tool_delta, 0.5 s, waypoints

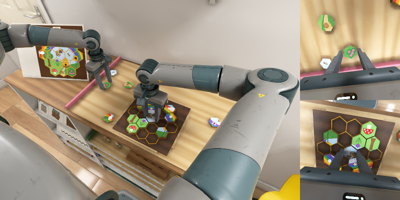R -20 638 448, 0 100 0, -87 0 49, 45. L -268 642 677, 0 100 0, -50 0 -87, 56. Base. Camera 674, -3 76 65, 100 4 0

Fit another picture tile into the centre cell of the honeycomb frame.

R500500502500500499490 L500499503500500500500 B500500500
